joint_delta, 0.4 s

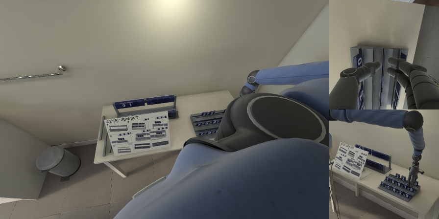R joints 83 110 -123 99 -53 -2 -72, 200 -853 114, -5 4 -100, -86 51 6, 16, tips 0 -20 177, 15 19 178, -15 18 178. Torso joints 887. Base. Head -41 52. Camera 107 -62 956, 47 -40 -79, -65 -76 -1

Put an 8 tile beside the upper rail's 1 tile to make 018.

R498488479492523500504496t500504500i500497501m500495500 B500500500 E501500
